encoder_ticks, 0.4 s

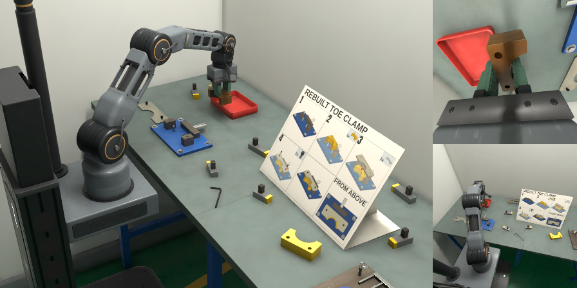R joints -19 37 73 0 70 -71, 574 181 103, 0 0 -100, -100 -1 0, 26. Torso joints 429. Base. Camera -365 -1397 985, 43 74 -51, 86 -50 0
1827,2467,2880,2048,2845,1238,26,429,0,0,2048

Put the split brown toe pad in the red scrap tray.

1833,2692,2507,2048,2989,1233,0,429,0,0,2048
